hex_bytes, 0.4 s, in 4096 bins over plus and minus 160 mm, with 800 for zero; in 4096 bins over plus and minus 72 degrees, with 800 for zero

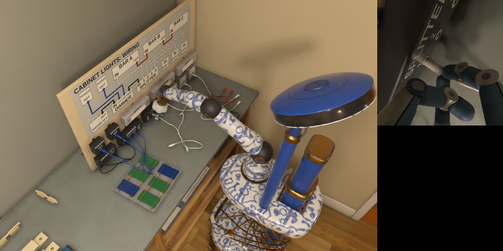R -198 1310 1219, -29 93 21, 75 36 -55, 17, tips 0 28 100, 7 8 143, -7 9 143. Base. Camera 1360, 0 76 65, 100 0 0

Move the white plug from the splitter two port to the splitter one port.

800800800800800800C7180080181B92489D86170588884A805800800
